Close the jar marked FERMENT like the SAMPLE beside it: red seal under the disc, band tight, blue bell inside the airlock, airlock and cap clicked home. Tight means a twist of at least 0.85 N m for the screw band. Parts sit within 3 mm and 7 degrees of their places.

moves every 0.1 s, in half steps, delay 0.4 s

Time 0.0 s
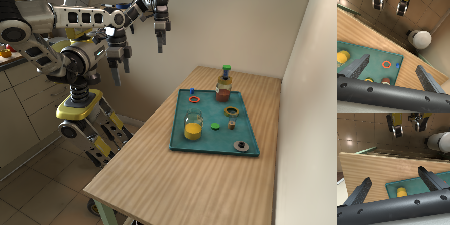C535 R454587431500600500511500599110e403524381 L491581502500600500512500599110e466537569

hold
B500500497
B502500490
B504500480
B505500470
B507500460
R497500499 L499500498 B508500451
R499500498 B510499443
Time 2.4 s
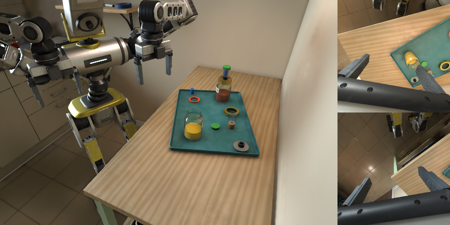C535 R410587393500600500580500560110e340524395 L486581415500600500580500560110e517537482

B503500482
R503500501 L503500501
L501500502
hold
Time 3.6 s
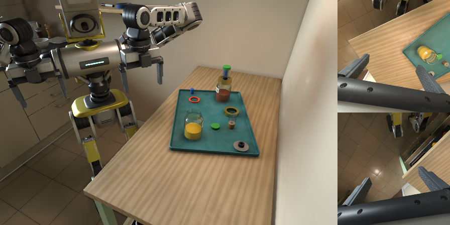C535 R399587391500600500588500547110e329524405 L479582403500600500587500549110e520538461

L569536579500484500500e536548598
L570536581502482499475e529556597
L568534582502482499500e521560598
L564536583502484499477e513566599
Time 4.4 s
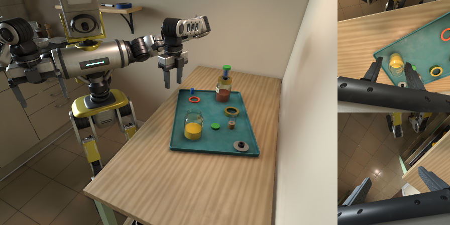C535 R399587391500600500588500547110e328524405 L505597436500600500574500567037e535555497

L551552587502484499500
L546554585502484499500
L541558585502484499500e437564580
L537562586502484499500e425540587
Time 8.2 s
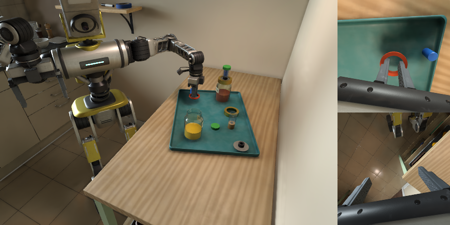C535 R399587391500600500588500547110e329524405 L533644491500600500537500593021e499590556

L490444406500478500500
L487448405501476502500
L486454403498476501500
L487460399498478501500
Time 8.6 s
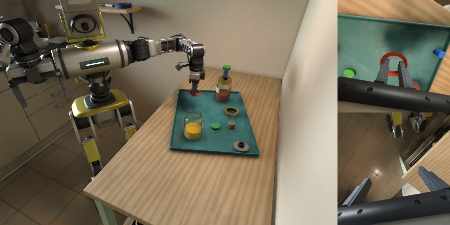C535 R399587391500600500588500547110e328524405 L531630475500600500523500597021e514588546

L488466396498478501500
L487472394500478500500e534454393
L487480394500478500500e524456396
L487488399499478498500e515464404
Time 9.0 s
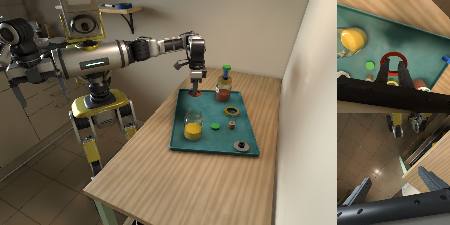C535 R399587391500600500588500547110e328524405 L529619454500600500506500600021e530580528

L489504420498482501500
L492514442498488501500
L498516470
L500510489499498498500
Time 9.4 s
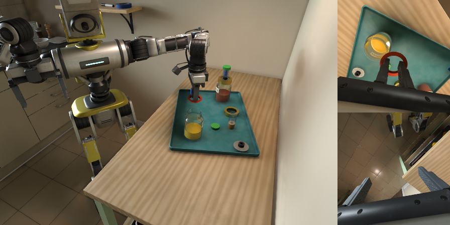C535 R399587391500600500588500547110e329524405 L526614432500600501490499599021e538571505

hold
L501502502
hold
hold
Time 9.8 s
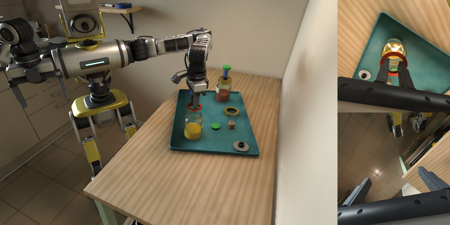C535 R399587391500600500588500547110e329524405 L525616421500600500482500598021e539568492

hold
L499512503
L499522503
L501522502
L500516500
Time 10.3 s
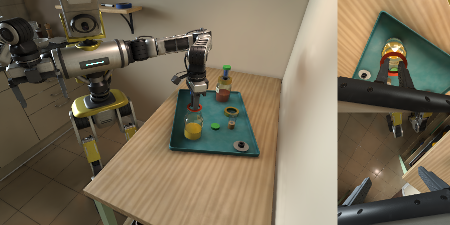C535 R399587391500600500588500547110e329524405 L525616422500600500482500598021e539568492

L500512500
L500510500
L500510500
L500516500
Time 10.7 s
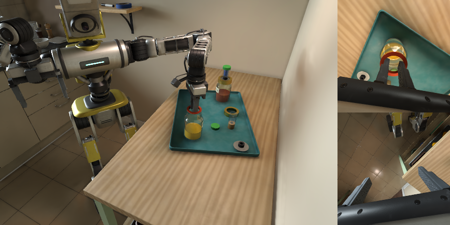C535 R399587391500600500588500547110e328524405 L525620422500600500482500598021e539569493

L500522500
L500524500
L501524502
hold
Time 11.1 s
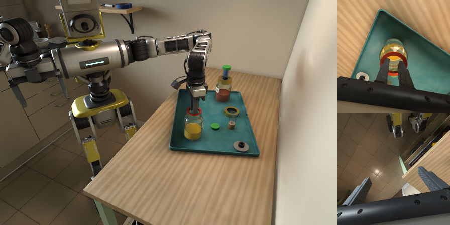C535 R399587391500600500588500547110e328524405 L525622422500600500482500598021e539570493

hold
hold
L500512500
L500502500503500501490
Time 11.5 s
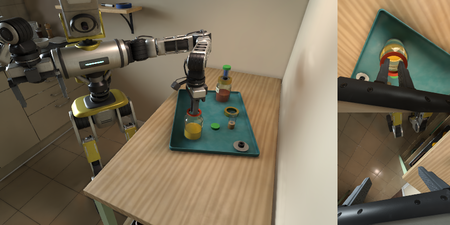C535 R399587392500600500588500547110e329524405 L525623422501600499482501598020e539570493

L498500501501500502490
hold
hold
hold
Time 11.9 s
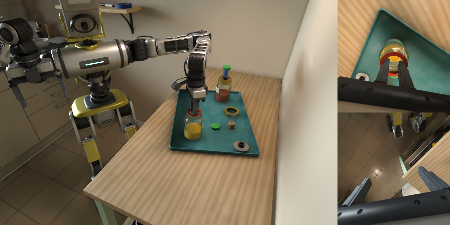C535 R399587391500600500588500547110e328524405 L525623422501600499482501598021e539570493

L502496499
L502490499502500499503
L500484500
L502480499500498500500
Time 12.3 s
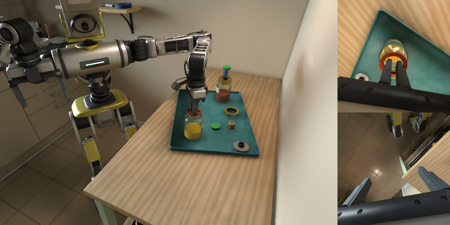C535 R399587391500600500588500547110e328524405 L525623422500600500482500598011e539571493

L517478493498490501500
L536482487500480500500
L554492479500472500500
L566502471500464500500e499490477
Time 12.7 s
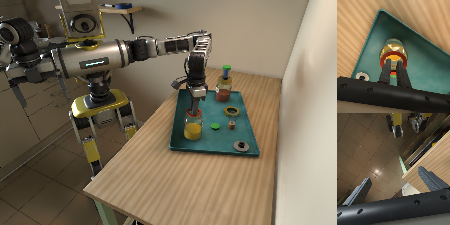C535 R399587391500600500588500547110e328524405 L525621422500600500482500598014e539570492

L573510468500462500500
L575516467499462498500
L572524471499462498500
L572526471500460500506
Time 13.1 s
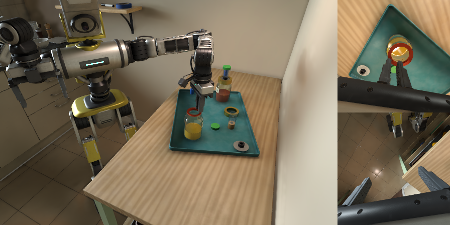C535 R399587391500600500588500547110e328524405 L532617419500600500469500595014e539569491

L571530472500460500500
L568536471499462498513
L564542472499462498500
L563544475499462498509
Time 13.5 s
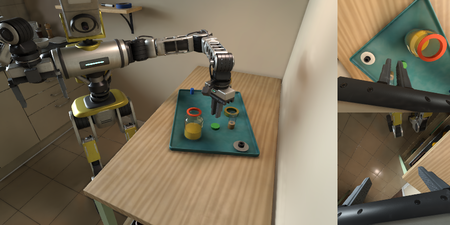C535 R399587391500600500588500547110e328524405 L547621413500600500444500583014e538569484

L558548477499462498500
L548550479499464498500
L532544484500472500500
L518534490500482500500
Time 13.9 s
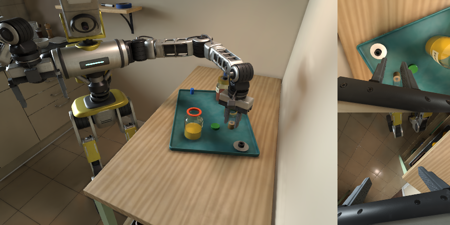C535 R399587391500600500588500547110e328524405 L562628407500600500422499563033e537571474

L507518497
L502506499499498498500
hold
hold
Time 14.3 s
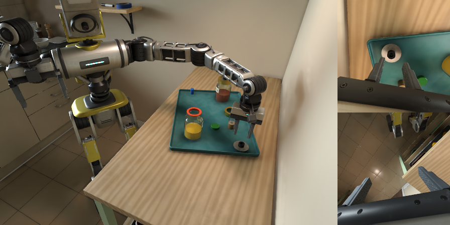C535 R399587391500600500588500547110e328524405 L572638403500600500409499542042e534576464

R494502502504504498500 L500514500
R488506507509508496500 L501528497
R479510511515514495500 L499534498
R472514512521518493500 L499532498
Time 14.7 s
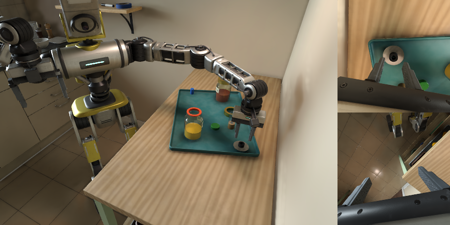C535 R399587391500600500588500547110e328524405 L573640402500600500408500538042e534578462

R470514515525522491500 L500526500
R470516515526524491500 L500520500
R472516516526526491500 L499512498
R477516517526526491500 L499508498
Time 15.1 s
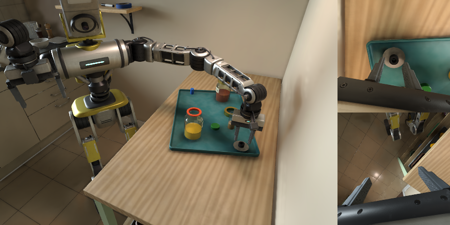C535 R397588393502600506591495542110e325527404 L573645402500600500408500538042e533580461

R480514515526526491500 L500506500
R484512513526526491500 L500504500500500500472
R489512514526524491500 L500502500
R490512513526524491500
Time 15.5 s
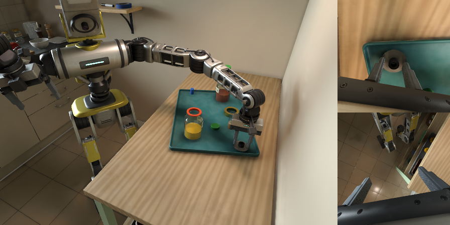C535 R390591396512596524596482523110e314538403 L573649402500600500408500538042e533582461

R493512509525522491500
R495510509523520492500
R500508509521520493500e509654470 L500498500
R504510509523522492500e523660477 L500496500
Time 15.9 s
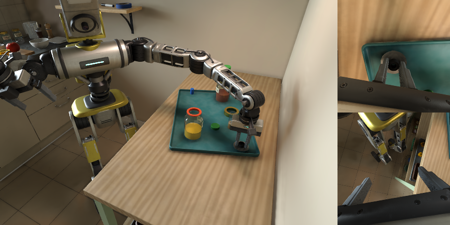C535 R387594399525589539596473500110e306554403 L573650402500600500408500538022e533583460

R512516512526524491500 L500488500
R531526517528526490500 L501474502
R556534519526524491500 L498460501500496500500
R583536516525522491500 L493448503500484500500
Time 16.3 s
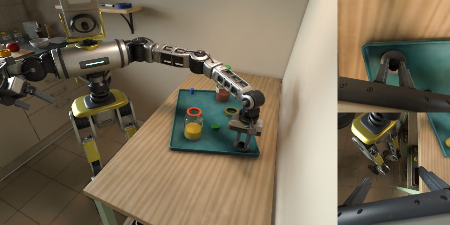C535 R386596401537579548593469480110e304581399 L573650402500600500408500538022e533583460

R601532511523522492500e526514474 L482440508500474500500
R609526505518520492500e551538456 L469430514500468500500
R613522503516518491500e573562453 L458426518501464502500
R615520504517518493500e584564457 L450430521501464502500
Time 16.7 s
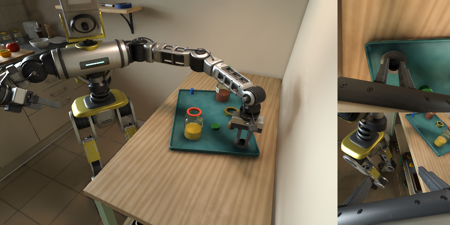C535 R392601404551566555585469458110e308602399 L573645402500600500407500537022e533580462

R615520504517518493500 L443434525501462502500
R613522503517518493500 L438440527501462502500
R612522502517518493500 L433446527500462500500e504474549
R613522503517518493500 L429452528500462500500
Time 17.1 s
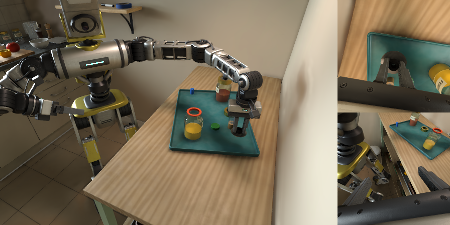C535 R415608406562554556576472442110e318610392 L567631404501600500401501516022e536573470

R613522503517518493500 L424458531501462502500
R612522502517518493500 L423466533501462502500
R612522502517518493500 L421478534501464502500
R614524501517518493500 L418490533501464502500
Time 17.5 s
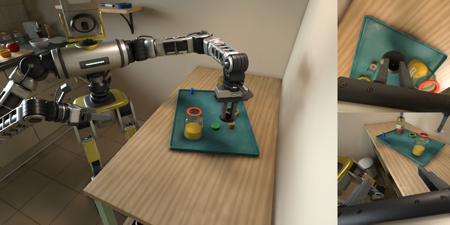C535 R439612407572544554567478429110e336622386 L554618410501600500401501488022e538567480

R611524500517518493500 L426502530501466502500
R610526502517518493500 L444514522501472502500
R609530505517518495500 L465520515501480502500
R607538510514516496500 L483518507
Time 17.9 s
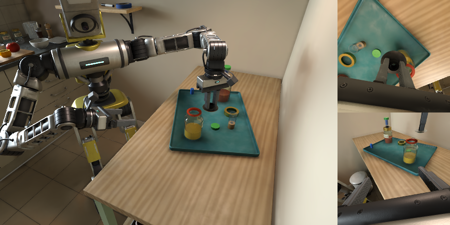C535 R462617409580533550557485419110e355631387 L538611417501600500408501462022e538565488

R600542515511514495500 L494510502
R587544519509512496500 L499504498
R570542520506508498500
R549532513504506498500 L500500500
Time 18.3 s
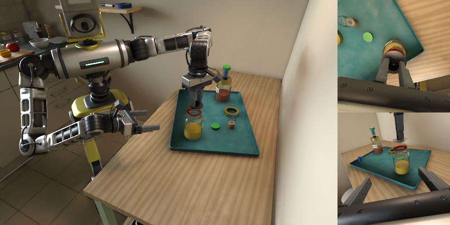C535 R486622410587523544546494412110e372637393 L526613422501600500417501444022e538566492

R530522509502504499500
R512510503
hold
R501502497
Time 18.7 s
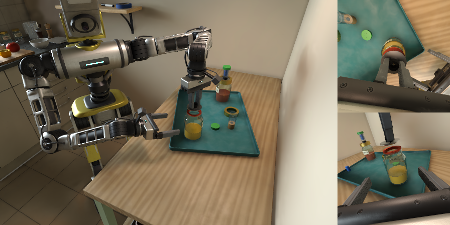C535 R504630414591518539539500408110e386640401 L525614422500600500418500443022e538566492

hold
hold
L500512500
L501522497
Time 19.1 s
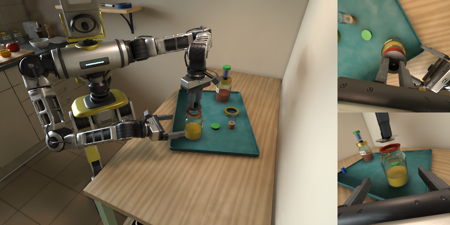C535 R508633416591517537538500407110e388640403 L525614422500600500418500443022e538566492

L501522497
L502516499
L500512500
L500510500
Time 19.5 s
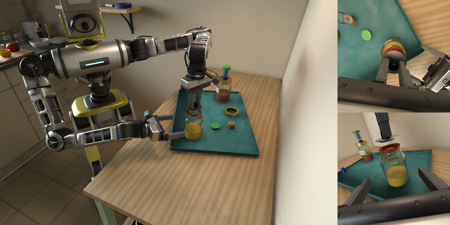C535 R509633415591517537538500407110e389640403 L525615422500600500418500443022e538566492

L500510500
L500510500
L500514500
L500518500e500496504
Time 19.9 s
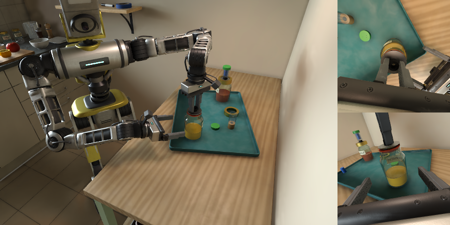C535 R509633415591517537538500407110e389640403 L525619422500600500418500443022e539568492

Le500498500
hold
hold
hold
